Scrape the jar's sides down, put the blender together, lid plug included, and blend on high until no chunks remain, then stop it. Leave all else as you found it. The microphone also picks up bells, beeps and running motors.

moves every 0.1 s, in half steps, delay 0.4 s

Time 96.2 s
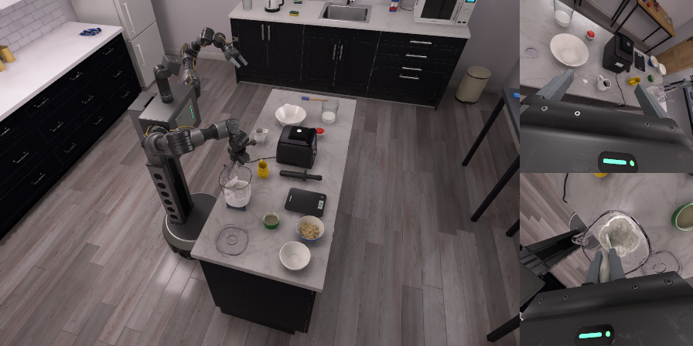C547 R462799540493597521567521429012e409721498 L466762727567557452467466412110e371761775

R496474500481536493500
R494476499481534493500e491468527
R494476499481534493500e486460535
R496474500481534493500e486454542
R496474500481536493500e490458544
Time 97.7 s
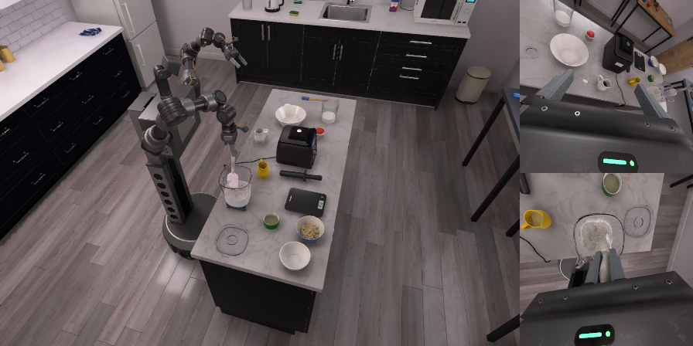C547 R459781540510596473487475404012e403700522 L466762727567557452467466412110e371761775

hold
hold
hold
R491506470500498500500
R483516442
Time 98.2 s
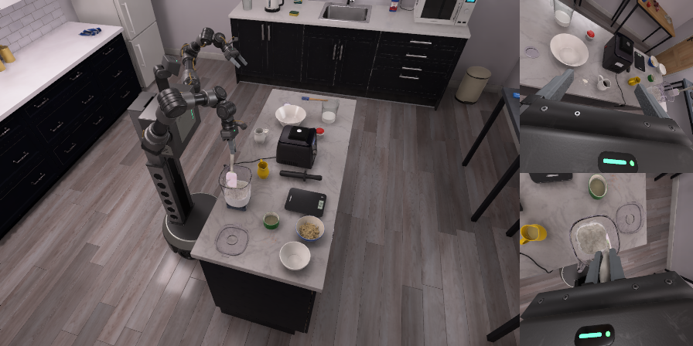C547 R458779540508594466475469408012e402696530 L466762727567557452467466412110e371761775

R483534447502498499500
R491546475
R497552495
R501552502
R501542502
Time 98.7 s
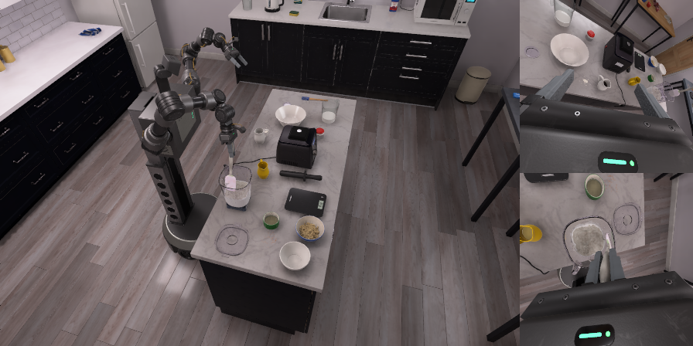C547 R457780533509594466476469408012e401696526 L466763728567557452467465412110e371761775

R500534500e522508512
R498528497
R498526497
R499526498
R501528497
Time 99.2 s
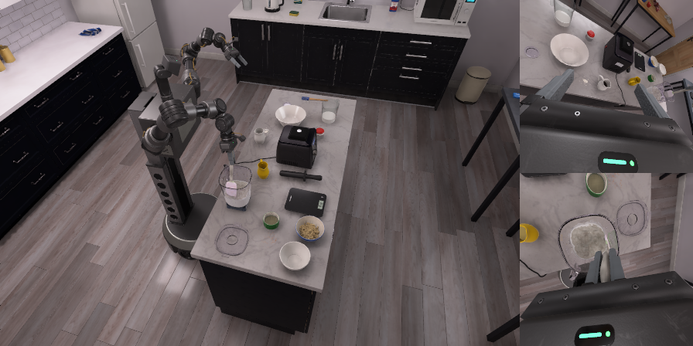C547 R456791533510594468476471407012e404702519 L466763728567557452467465412110e371761775

R502530499
R499532498
R499532498
R499534498
R500538500
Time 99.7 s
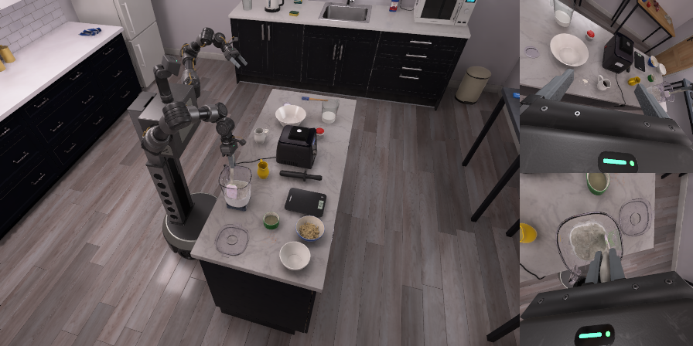C547 R457799534510594468476471407012e408705519 L466763727567557452467466412110e371761775

R502534503
R507506526
R513466546496500500500e505476556
R512430545e481458552
R503408524
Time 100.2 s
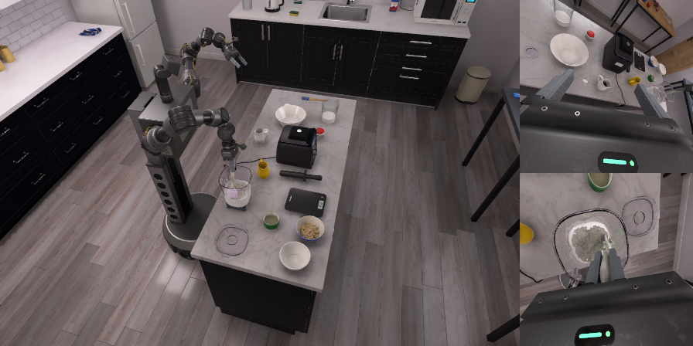C547 R457807534510594468476471407012e414709519 L466762727567557452467466412110e371761775

R498404501
R495410489
R497424483
R498438485
R500462493
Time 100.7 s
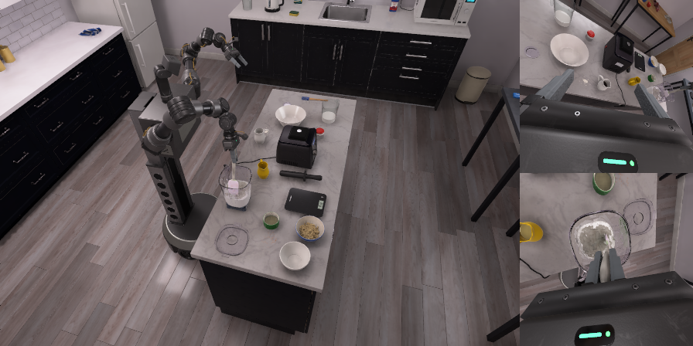C547 R458791542509594466476469408012e409701527 L466763728567557452467465412110e371761775

hold
hold
hold
hold
hold
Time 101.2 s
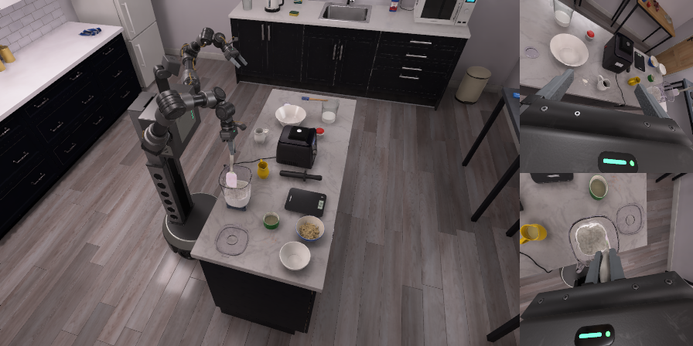C547 R458778539509594466476469408012e402696528 L466762727567557452467466412110e371761775

hold
hold
hold
hold
hold
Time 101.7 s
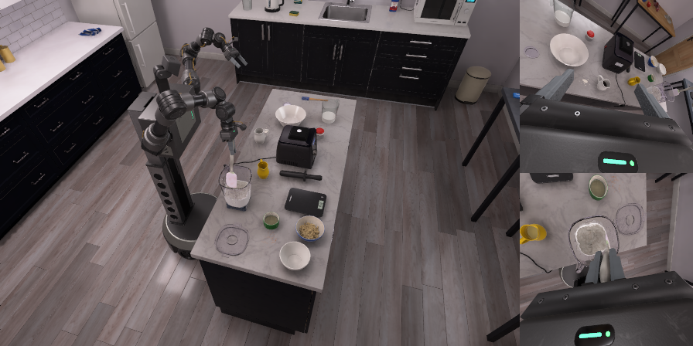C547 R458779539509594466476469408012e402696528 L466762727567557452467466412110e371761775

hold
hold
hold
hold
hold
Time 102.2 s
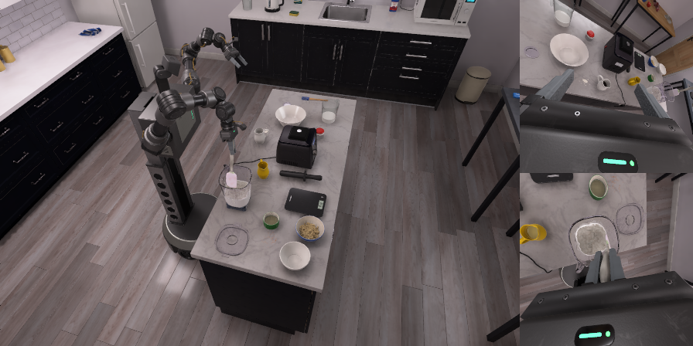C547 R458779539509594466476469408012e402696528 L466762727567557452467466412110e371761775

hold
hold
hold
R510500496500492500500
R517500489501486502500
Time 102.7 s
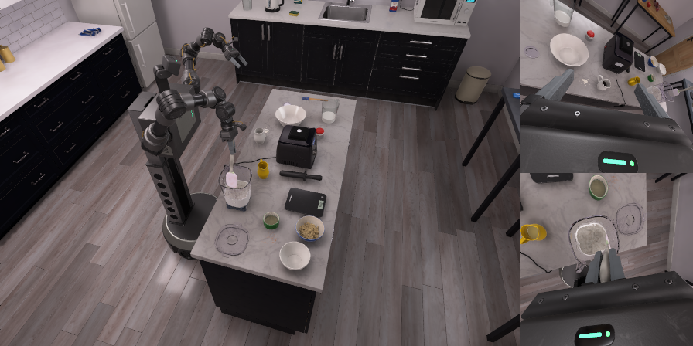C547 R458779539509594466476469408012e402696528 L466762727567557452467466412110e371761775

R511508465501488502500e493504481
R497516443
R489532453
R493544481
R496552498
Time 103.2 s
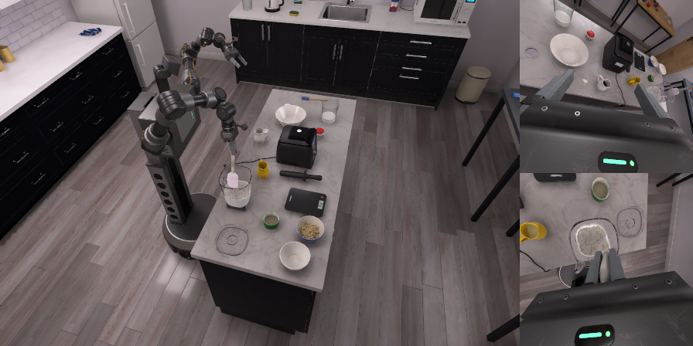C547 R460779537511594467482469406012e402697527 L466762727567557452467466412110e371761775

R500552500
R502544499
R498536497
R497530495494500502500
R495528496
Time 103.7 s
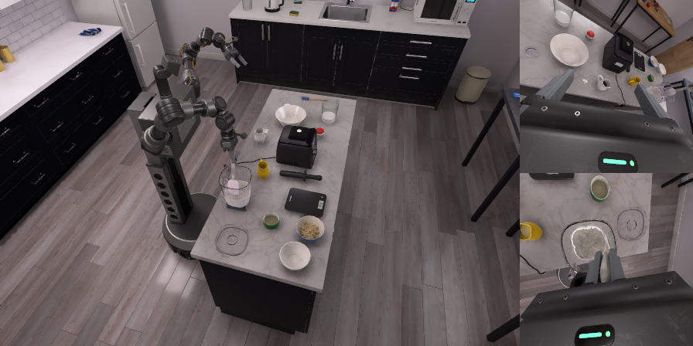C547 R459789532512595470482472406012e403701519 L466762727567557452467466412110e371761775

R498528497
R498528497
R498530497
R498534497
R498536497e524510516
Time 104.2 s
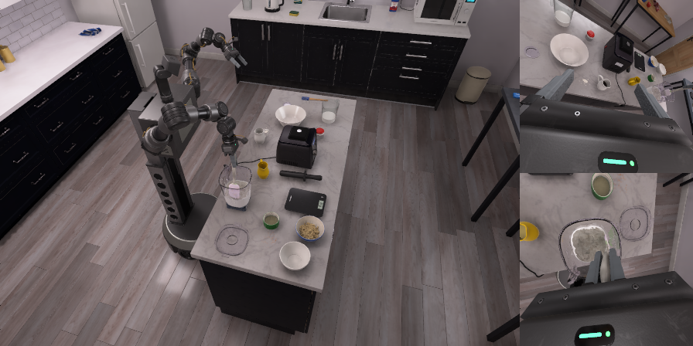C547 R459795533512594470482472406012e406704518 L466762727567557452467466412110e371761775

R498538497
R498538497
R499534503
R503506527494504502500
R508468550494510499500
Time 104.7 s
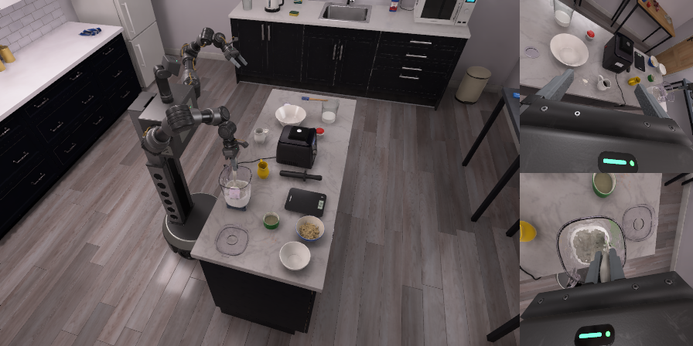C547 R459802533512595470482472406012e410707518 L466762727567557452467466412110e371761775

R504430547496512498500
R493408526499514498500
R484404505500514500500
R484410494499514498500e450456518
R489426486499512498500e457464518
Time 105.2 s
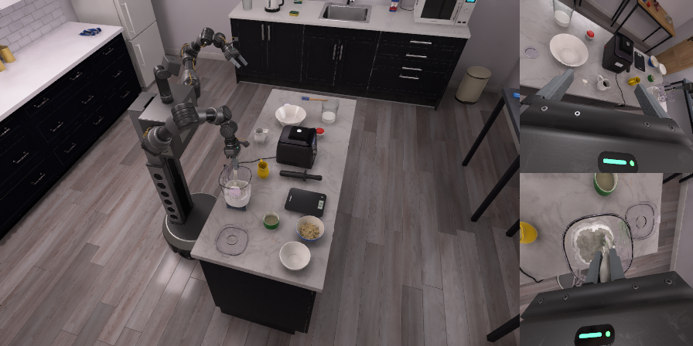C547 R460803539511594467478469407012e415707524 L466762726567557453467466412110e371761775

R493438488499512498500e464472514
R497462495499508498500e480484506
Re490492504
hold
hold
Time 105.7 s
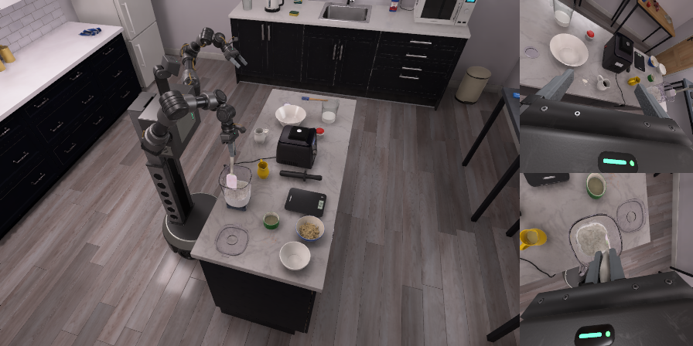C547 R457781539508593465467469411012e403696530 L466762727567557452467466412110e371761775

hold
hold
R506500498501494502500
R512502490502488503500
R504508462
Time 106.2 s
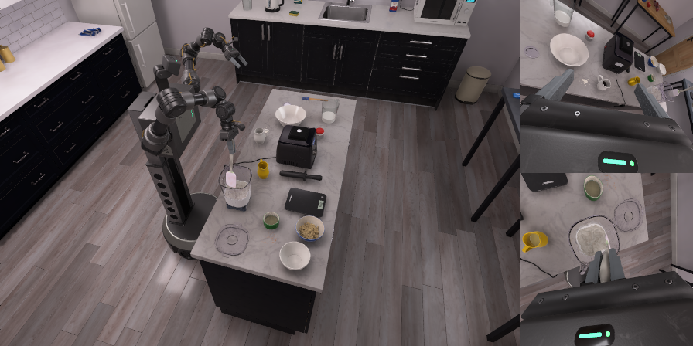C547 R457779539508593464465469411012e402695530 L466762727567557452467466412110e371761775

R490518440500494500500
R488532451
R492540479
R498532497
hold
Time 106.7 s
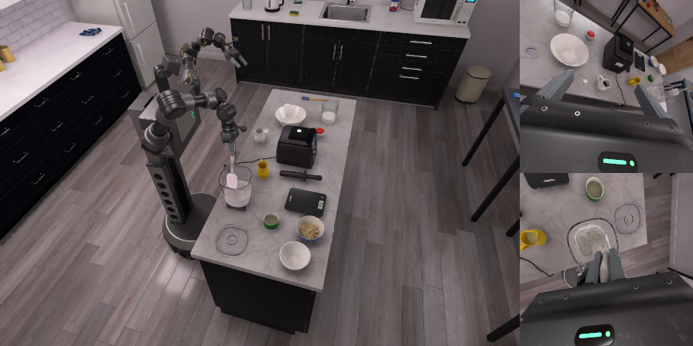C547 R458780535508594466471469409012e402696528 L466763727567557452467465412110e371761775

hold
hold
hold
R502498511484502505500
R506496529474502507500
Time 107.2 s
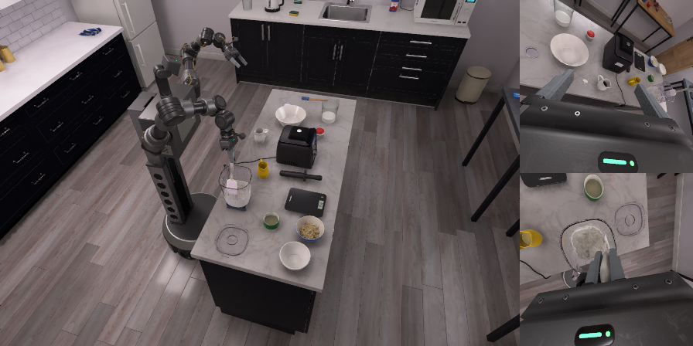C547 R458786532510594468472472408012e402699520 L466763727567557452467466412110e371761775

R510492546466502510500e545486623
R509488544468500509500e532486626
R504490521477500505500e513486591
R496498493e497490537
R493520481
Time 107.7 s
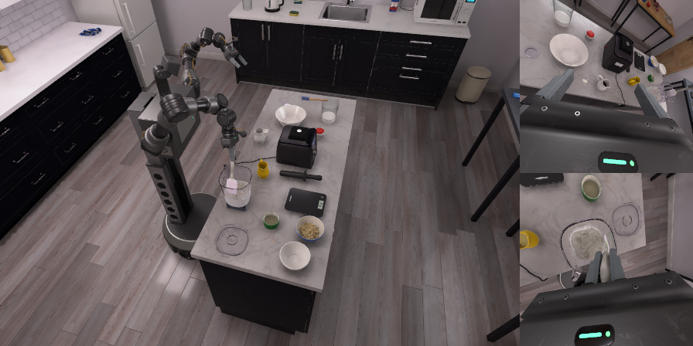C547 R458785535508592461472464411012e405699527 L466762726567557453467466412110e371761775

R495542484
R499554491
R502554496
R501544497
R497536495
